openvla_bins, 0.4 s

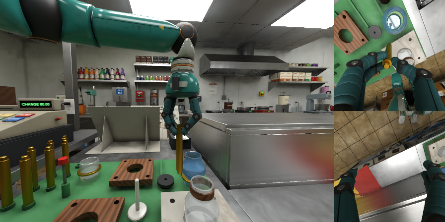R 391 -80 53, 0 100 6, -95 -2 33, 126, tips 0 -75 146, 12 74 147, -12 74 147. L 37 50 302, -2 100 7, 86 5 -51, 5, tips 0 11 144, 12 -11 145, -12 -12 145. Base. Head 19 4. Camera 283, 0 -100 -7

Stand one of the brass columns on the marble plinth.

128 128 128 128 128 128 255 128 128 128 128 128 128 128 128 128 184 148 107 127 114 129 0 128 128 128 128 128 128 128 128 128 128 128 128 128 128
